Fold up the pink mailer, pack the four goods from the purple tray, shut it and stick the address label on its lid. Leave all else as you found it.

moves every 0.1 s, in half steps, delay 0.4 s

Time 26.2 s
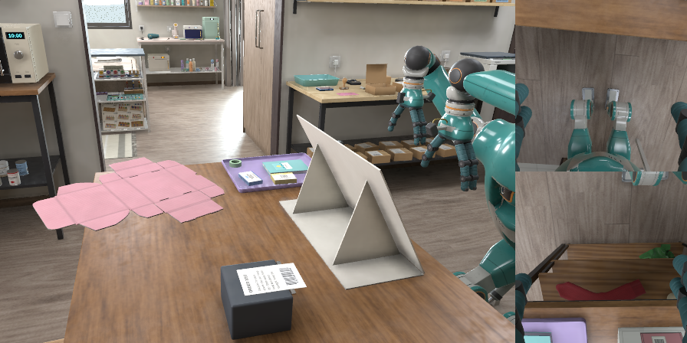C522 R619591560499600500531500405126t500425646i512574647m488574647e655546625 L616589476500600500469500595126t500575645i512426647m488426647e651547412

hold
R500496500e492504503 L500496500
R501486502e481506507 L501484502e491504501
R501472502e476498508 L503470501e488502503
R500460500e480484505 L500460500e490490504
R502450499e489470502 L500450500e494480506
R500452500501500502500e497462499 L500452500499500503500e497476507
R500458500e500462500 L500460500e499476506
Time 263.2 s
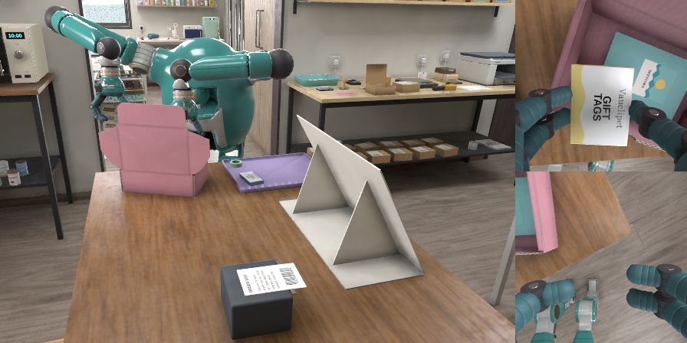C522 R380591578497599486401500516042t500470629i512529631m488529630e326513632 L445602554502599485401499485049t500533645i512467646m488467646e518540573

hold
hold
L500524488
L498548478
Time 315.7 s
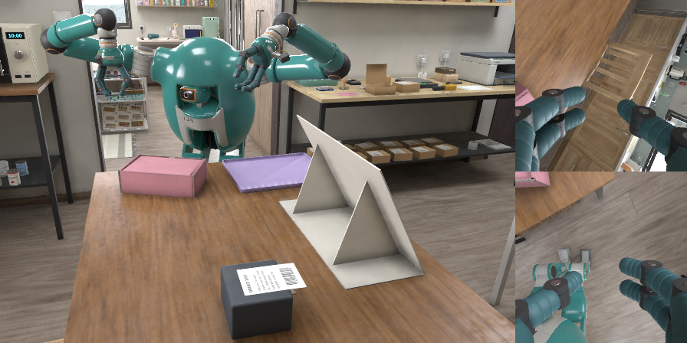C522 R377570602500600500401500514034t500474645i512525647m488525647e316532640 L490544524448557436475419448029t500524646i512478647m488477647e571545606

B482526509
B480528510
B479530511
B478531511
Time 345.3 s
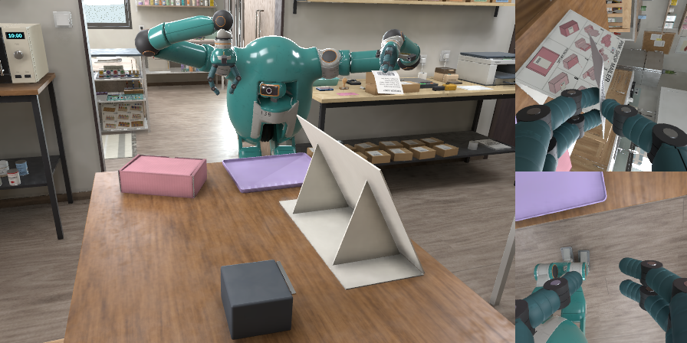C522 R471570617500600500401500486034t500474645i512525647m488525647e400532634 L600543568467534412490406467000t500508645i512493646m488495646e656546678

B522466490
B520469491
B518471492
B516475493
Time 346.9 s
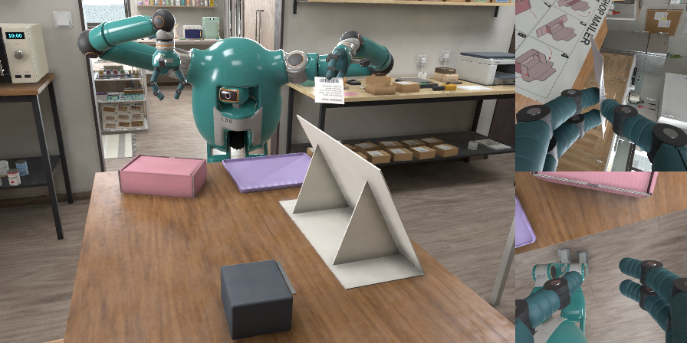C522 R426570591500600500400500494034t500474645i512525647m488525647e359532615 L551543532460534415488406468000t500508645i512493646m488495646e617546639

R459516460499506498500 L401502538504502500500
R461516460500506500500 L402502539504502500500
R463516459498506501500 L402502539504502500500e455506427
R461516460497506499500 L402502539504500500500
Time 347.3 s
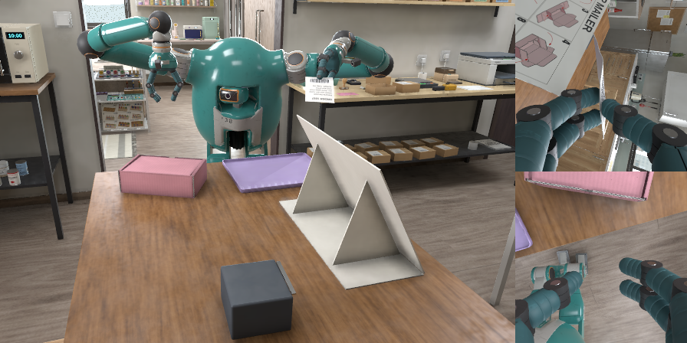C522 R424571588500600500400500495034t500474645i512525647m488525647e357532617 L545544535460535416487406467000t500508645i512493646m488495646e616548635

R460516461 L400502540504500500500
R460516461500504500500 L404504538504502500500
R461516460498506501500 L404506538504502500500
R461514460497506499500 L403512534507502500500e416490432
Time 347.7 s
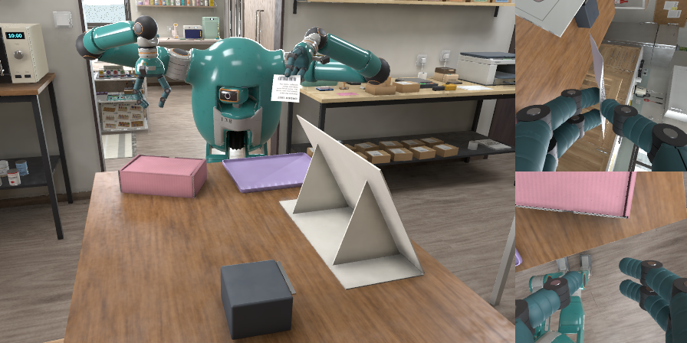C522 R414575578500600500400500500034t500474645i512525647m488525647e355534620 L521544544459538418486408464000t500508645i512493646m488495646e608551620

R461516460497506499500 L404518531
R461516460500506500500 L407528525504502500500
R461516460500506500500 L409536521504502500500
R461516460497506499500 L413544516504502500500
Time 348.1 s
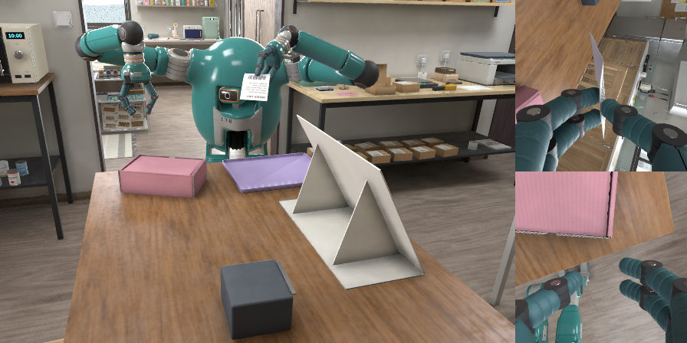C522 R405579570501600500400501504034t500474645i512525647m488525647e353535622 L500545553458541419486409461000t500508645i512493646m488495646e592551603

R461516460497504499500 L417550511504502500500e422516473
R461516460498504501500 L422554506504502500500
R461516460498506501500 L425556504504502500500
R461516460500506500500 L425558504504502500500
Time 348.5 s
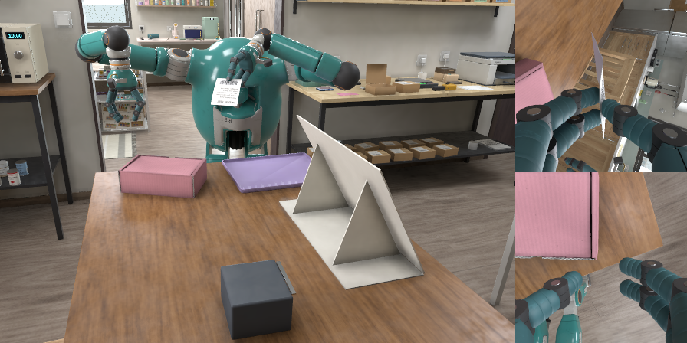C522 R396582561501600500400501508034t500474645i512525647m488525647e353537621 L479551558458544421485411458000t500508645i512493646m488495646e572552591

R463514464500504500500 L425558504504502500500
R477510479 L425558504504502500500t500492497i500504499m500504499
R493504493498502501500 L425558504504502500500
L423558505506502501500e432522504
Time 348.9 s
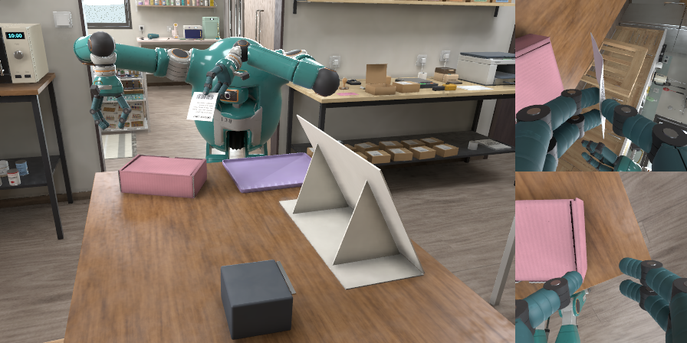C522 R388586552501600499401502512034t500474645i512525647m488525647e354539619 L461563560457547423484412455000t500508645i512493646m488495646e556557586

L425558504504502500500
L425558504504502500500
L429554504t500493496i500505498m500506497
L457532503503502501500
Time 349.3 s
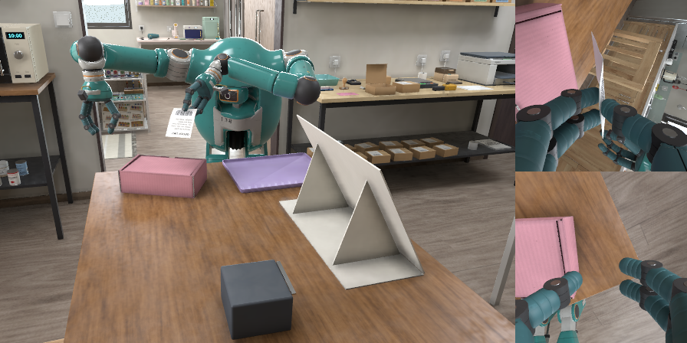C522 R382588547501600499401502514034t500474645i512525647m488525647e355541617 L444576560457550425483414452000t500507645i512493647m488495647e540564585

hold
L500500500
hold
R506502499 L501502497
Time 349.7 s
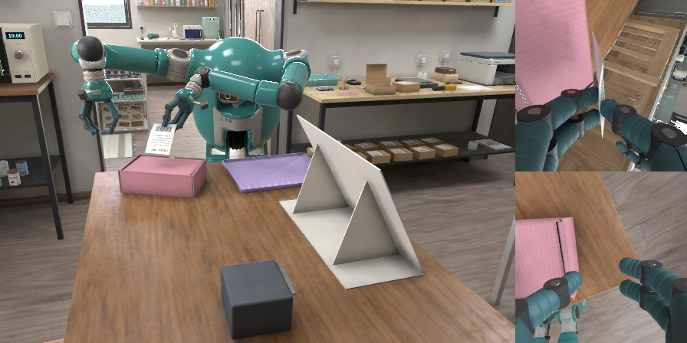C522 R383588547501600498401501515034t500474645i512525647m488525647e355541617 L430587561456553427482415450000t500507645i512493647m488494647e526569587

R534510491e512500481 L500512481
R568518481 L500522465
R583524475 L498528459
R584526476 L500528465
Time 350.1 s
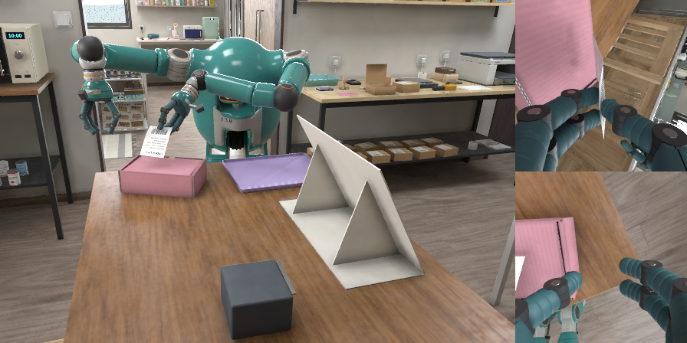C522 R383588547501600498401501515034t500474645i512525647m488525647e355541617 L426590561455553428482416449000t500507645i512493646m488495646e525569588

R577526480 L500530486
R575528484 L501534506502500499500
R566532492 L501532513
R557534498 L501528513
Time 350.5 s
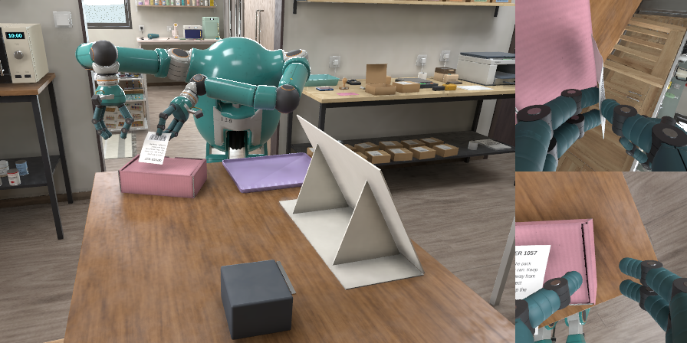C522 R395591544501600498401501515034t500474645i512525647m488525647e359543610 L426594555456553428482416449000t500507645i512493646m488495646e526571588

R552536501 L501528513
R549534503 L503526512
R530522503 L501516506
L501506502
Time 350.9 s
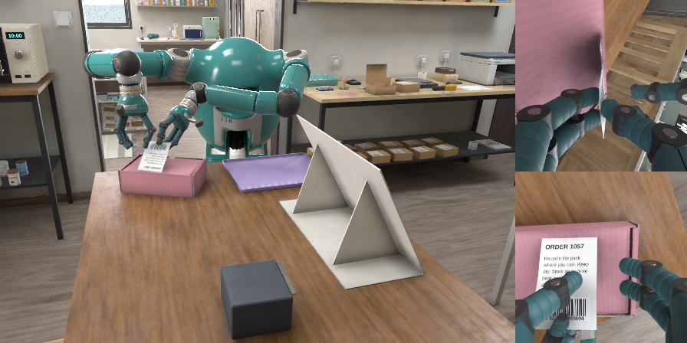C522 R411598540501600498401501515034t500474645i512525647m488525647e367547601 L426601554456554428482416448000t500507645i512493646m488495646e526575589

hold
L500500500m500504499
R500502500
R502516499
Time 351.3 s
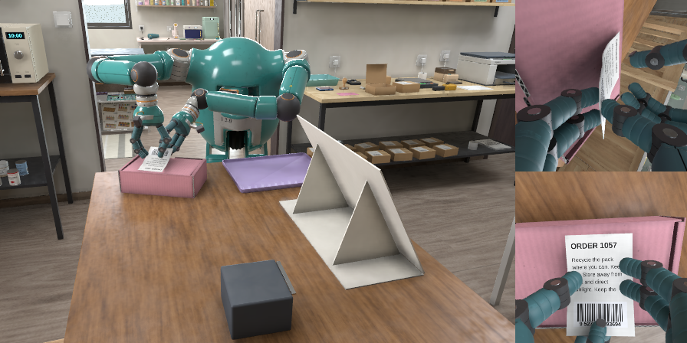C522 R420604541501600498401501515034t500474645i512525647m488525647e370551597 L427606557456554428481416448000t500507645i512493646m488495646e527579590

R502532499
R502536499
R502532499
R502526499
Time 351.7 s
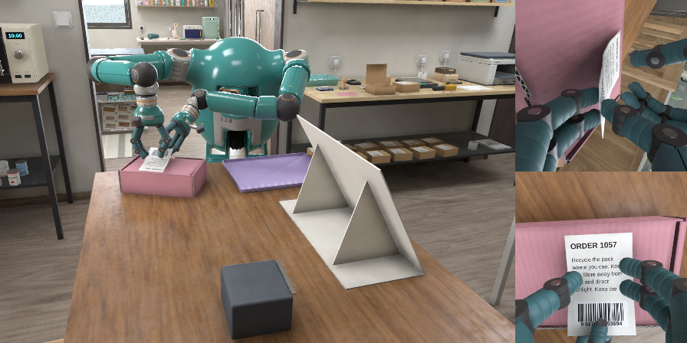C522 R421604541501600498401501515034t500474645i512525647m488525647e370551597 L427606557456554428482416448000t500507645i512493646m488495647e527579590

R500524500 Lt500493497m500506497
R499522503
Rm500503502
Rm500503503
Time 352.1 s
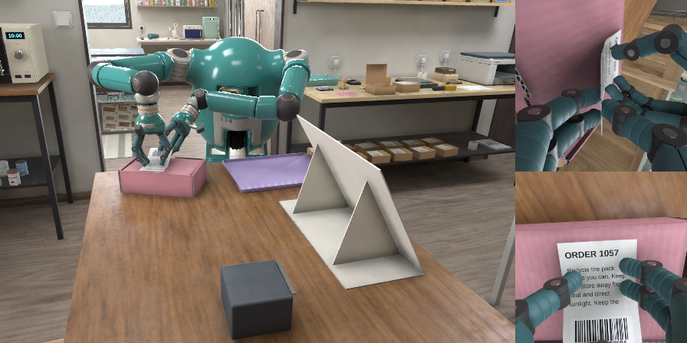C522 R421610540501600498401501515034t500474645i512525647m488525646e371554597 L427606557456554428482416448000t500507645i512493646m488494647e527579590

Ri500501500
R499518503501502497500m500504503
Rm500504504
Rm500505504 Lt500495498i500503499m500506498
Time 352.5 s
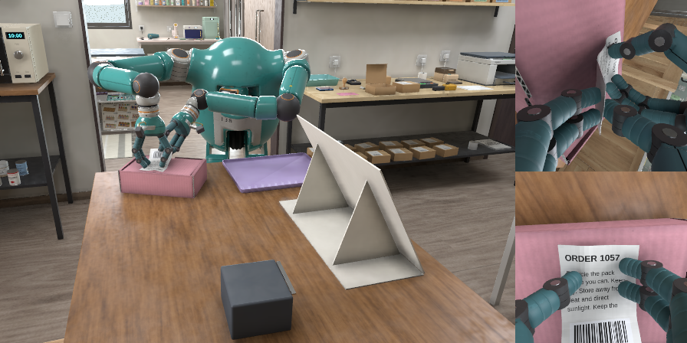C522 R421612540501600498401501515033t500474645i512524647m488523645e371554597 L427606557456554428481416448000t500507645i512493646m488494647e527579590

Lt500498499i500501499m500502499
Rm500506504 Lt500501500i500499500m500499500
Rt500501501m500507504 Lt500502500i500498500m500498500
Lt500504500i500498500m500498499
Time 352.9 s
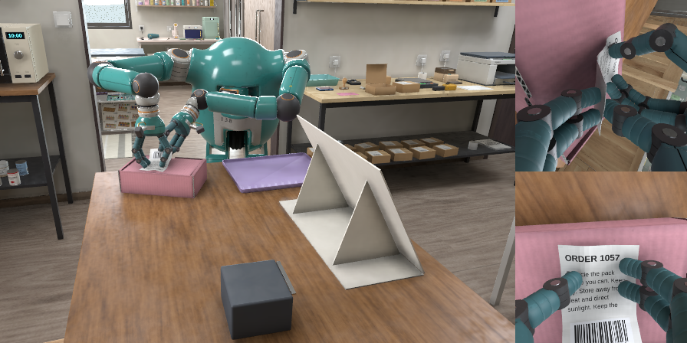C522 R421612540501600498401502515033t500474645i512525646m488523645e371554597 L427606557456554428481416448000t500507645i512493646m488493647e527579590

Rm500508504 Lt500505500i500497499m500497499
R498520501 Lt500508500i500493499m500492498
Rm500508503 Li500493499m500492497
Rt500499500 Lt500505500
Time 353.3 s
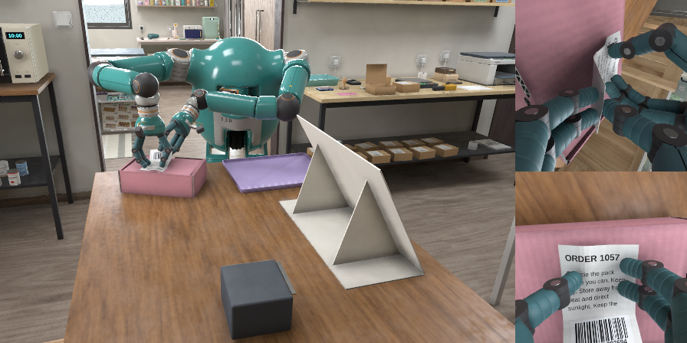C522 R421612540501600498401502515033t500474645i512525646m488523646e371554597 L427606557456554428482416448001t500508645i512490647m488490648e527579590

Li500498499m500498497
Rm500509503 Lm500501498
Lm500503498
Rt500498500 L499500503503500501500i500502499
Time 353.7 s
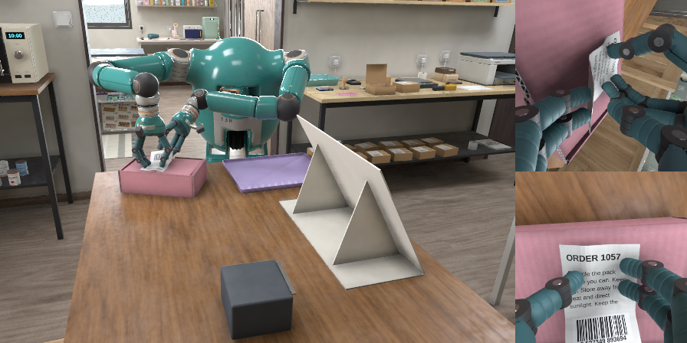C522 R421612540501600498401502515033t500475646i512525646m488524647e371554597 L427606557456554428482416449014t500515645i512483647m488483648e527579590

Li500503499m500505499
Rm500510503 Li500504500
L500500500i500504500m500506499
L499500503i500504500e500490496
